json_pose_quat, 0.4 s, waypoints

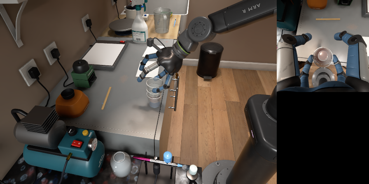R 554 58 138, 67 8 -74, -44 -75 -48, 84, tips 0 -49 146, 50 0 147, 0 50 147, -50 0 146. Camera 434 614 567, 22 -72 -66, -97 -23 -7
{"arm": {"position": [0.554, 0.058, 0.138], "rotation": [0.161, -0.879, 0.312, -0.324], "gripper": 0.084, "thumb": [0.000, -0.049, 0.146], "index": [0.050, 0.000, 0.147], "middle": [0.000, 0.050, 0.147], "ring": [-0.050, 0.000, 0.146]}}

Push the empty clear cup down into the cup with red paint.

{"arm": {"position": [0.553, 0.059, 0.130], "rotation": [0.161, -0.879, 0.312, -0.323], "gripper": 0.081, "thumb": [0.000, -0.049, 0.147], "middle": [-0.003, 0.047, 0.147], "ring": [-0.046, 0.003, 0.146]}}
